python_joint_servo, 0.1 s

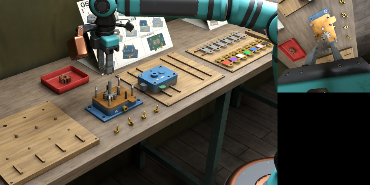R joints 17 12 79 0 89 -37, 748 -215 165, 0 0 -100, -33 94 0, 45. Camera 937 951 795, -22 -82 -53, -97 24 3
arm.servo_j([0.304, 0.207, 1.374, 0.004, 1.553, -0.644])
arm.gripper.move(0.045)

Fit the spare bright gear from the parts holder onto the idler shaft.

arm.servo_j([0.329, 0.147, 1.493, 0.001, 1.504, -0.547])
arm.gripper.move(0.035)
